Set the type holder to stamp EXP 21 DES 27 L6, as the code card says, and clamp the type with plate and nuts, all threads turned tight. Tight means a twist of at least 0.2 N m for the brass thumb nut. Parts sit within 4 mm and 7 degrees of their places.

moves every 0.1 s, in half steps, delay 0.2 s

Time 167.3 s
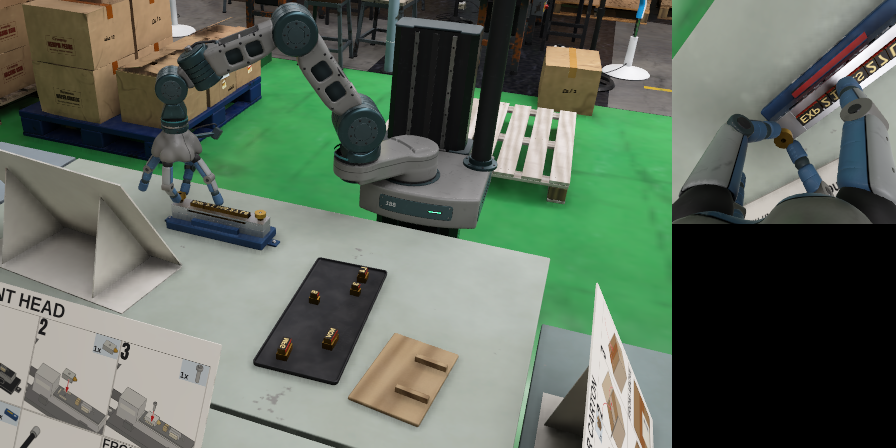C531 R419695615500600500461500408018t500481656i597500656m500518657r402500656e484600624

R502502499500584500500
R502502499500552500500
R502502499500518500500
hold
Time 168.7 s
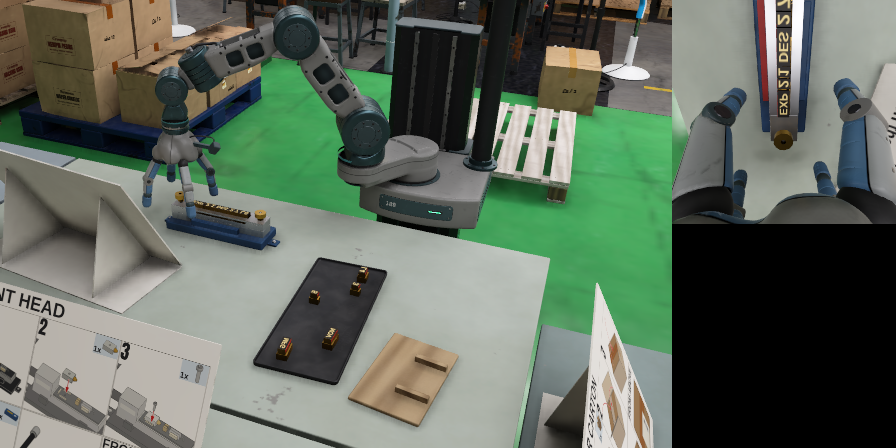C531 R419695615499600500408500460147t500419662i594500657m500585661r406500657e485601622

R496500498t500510499i488500500m500490499r513500500
R490500495499500498500
R483500492t500510499i489500500m500489499r512500500
R480500491t500510499i489500499m500490499r511500499
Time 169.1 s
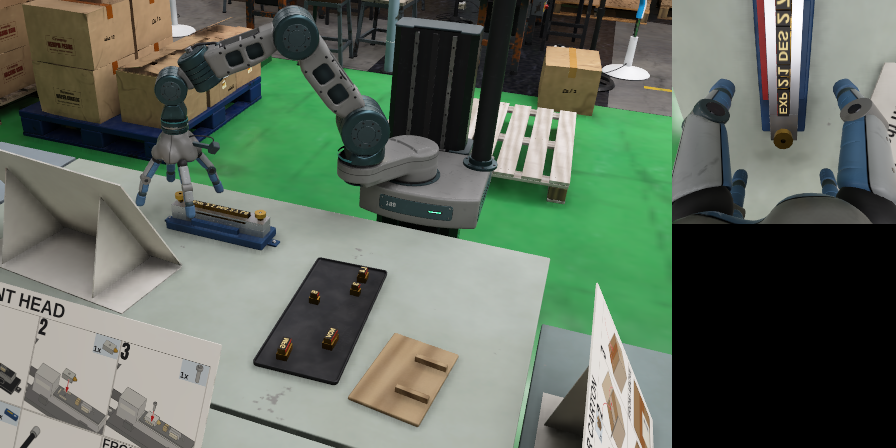C531 R419695615499600500408500460160t500409658i591500658m500590658r409500658e485601622

R480498491t500511500i489500500m500489500r512500500
R478498493t500512500i489500500m500488500r512500500
R478500493t500506500i495500500m500494500r505500500
R480500491t500508501i487500501m500487501r513500501
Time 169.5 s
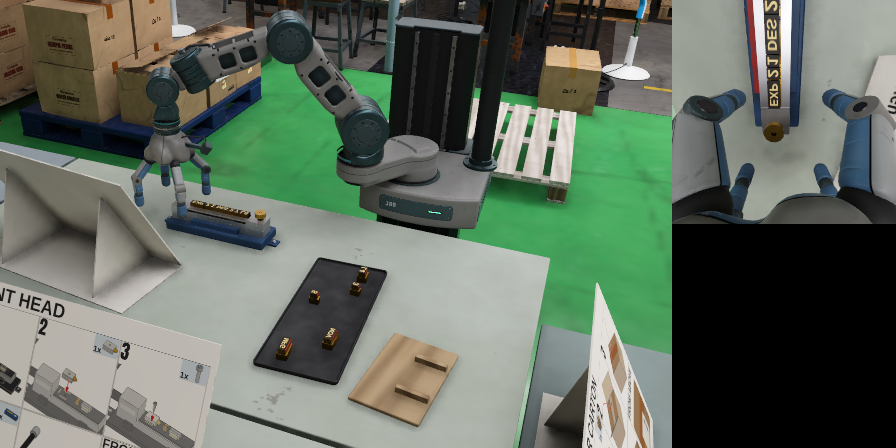C531 R415695613500600500408500460131t500425657i575500657m500576657r425500657e481604622

R482498490t500504500i496500500m500496500r505500500
R483500492i496500500m500497500
R486500485t500510499i486500499m500486499r514500499
R490500470t500500499i499500500m500500499r499500500
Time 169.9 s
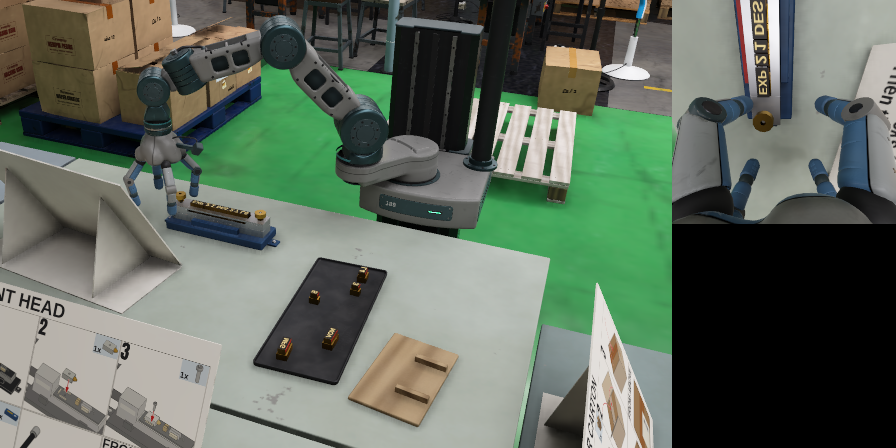C531 R410695611500600500408500460110t500435658i565500658m500564658r437500658e478607621

R484500465m500502500
R470500469t500501500
R462500489t500504501
R460500512t500505501
